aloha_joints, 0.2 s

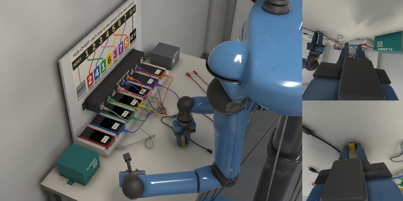R joints -29 -16 109 0 -93 -101, 302 -91 798, 0 0 -100, 76 65 0, 28. L joints 37 -13 109 50 -99 90, 385 234 893, 38 -66 -65, 86 50 0, 26. Torso joints 737. Base. Camera -89 1055 2106, 33 -68 -66, -90 -44 1
[0.647, -0.227, 1.908, 0.875, -1.732, 1.579, 0.27, -0.509, -0.280, 1.901, 0.002, -1.620, -1.764, 0.30, 0.737, 0.000, 0.000, 0.000]

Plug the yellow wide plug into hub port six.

[0.646, -0.227, 1.908, 0.875, -1.732, 1.579, 0.27, -0.506, -0.280, 1.891, 0.001, -1.610, -1.766, 0.30, 0.737, 0.000, 0.000, 0.000]
